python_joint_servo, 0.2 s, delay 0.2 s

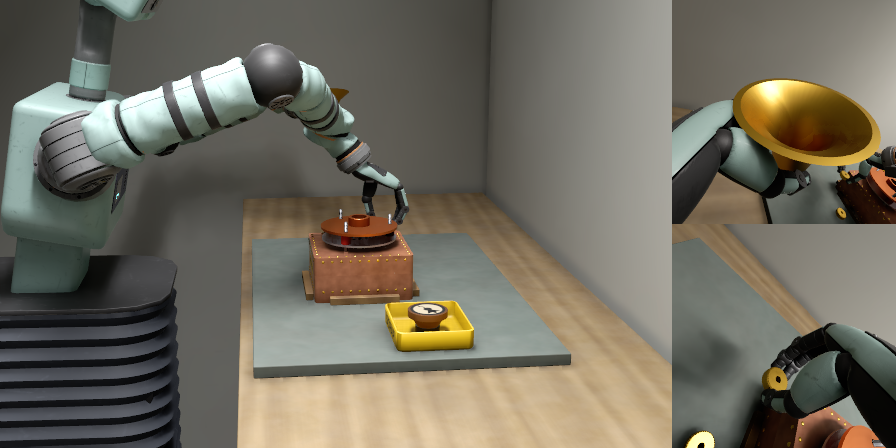R joints 122 34 -105 92 -128 76 -103, 578 1 940, 0 0 -100, 99 -13 0, 19, tips 13 24 104, 20 56 105, 6 55 105. L joints 17 75 13 106 140 -56 50, 499 304 1078, 0 -95 -31, -100 0 0, 28, tips 13 -19 104, 20 -58 105, 5 -59 105. Torso joints 187. Base. Camera 349 -1661 1363, 8 97 -25, 100 -9 -1
right.servo_j([2.122, 0.599, -1.829, 1.612, -2.237, 1.331, -1.795])
right.gripper.move(0.019)
right.move_thumb(0.013, 0.024, 0.104)
right.move_index(0.020, 0.056, 0.105)
right.move_middle(0.006, 0.055, 0.105)
left.servo_j([0.292, 1.309, 0.232, 1.854, 2.451, -0.982, 0.873])
left.gripper.move(0.028)
left.move_thumb(0.013, -0.019, 0.104)
left.move_index(0.020, -0.058, 0.105)
left.move_middle(0.005, -0.059, 0.105)
torso.move(0.187)
base.move(0.000, 0.000, 0.000)

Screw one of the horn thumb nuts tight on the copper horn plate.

right.servo_j([2.150, 0.953, -1.760, 1.784, -2.061, 1.125, -2.255])
right.gripper.move(0.004)
right.move_thumb(0.014, 0.037, 0.101)
right.move_index(0.019, 0.050, 0.104)
right.move_middle(0.005, 0.049, 0.103)
left.servo_j([0.293, 1.306, 0.226, 1.850, 2.449, -0.983, 0.869])
left.gripper.move(0.013)
left.move_thumb(0.015, -0.031, 0.102)
left.move_index(0.019, -0.052, 0.104)
left.move_middle(0.005, -0.053, 0.103)
torso.move(0.188)
